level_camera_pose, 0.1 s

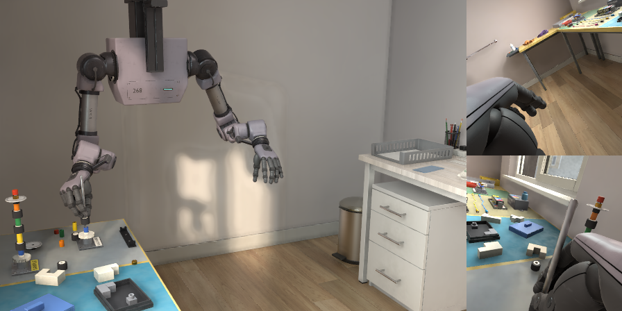R -445 516 1478, 31 89 -33, -37 -21 -91, 0, tips 17 42 124, 21 56 125, 5 58 124, -11 40 60, -27 38 55. L 105 517 1852, -7 96 -26, -38 22 90, 96, tips 15 12 123, 26 -105 124, 5 -106 125, -16 -106 122, -40 -102 103. Base. Camera 1379, 0 22 97, 100 0 0
R389629619531589467463479409000t500500500i500500500m500500500r500500500l500500500 L526629713493596474462522590096t500500500i500500500m500500500r500500500l500500500 B500500500

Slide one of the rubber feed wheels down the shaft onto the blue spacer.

R389634620531590469463481409000t496501500i500499500m500496500
